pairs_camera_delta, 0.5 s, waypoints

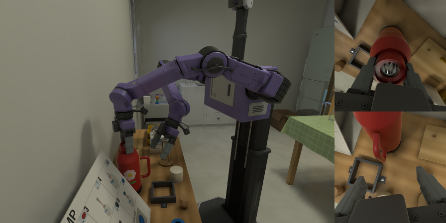R -41 174 798, -46 89 1, -49 -26 83, 94. L -160 141 715, 1 95 31, -49 -26 83, 53. Base. Camera 564, -1 -95 -31

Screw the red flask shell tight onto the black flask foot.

R: position x=-2 y=+2 z=-1 rotation rx=+0.1 ry=+0.0 rz=-0.1 | L: position x=-1 y=+14 z=+2 rotation rx=+0.7 ry=+65.1 rz=+21.1 grip=-10 | base forward=+0 left=+0 turn_left=+0.0
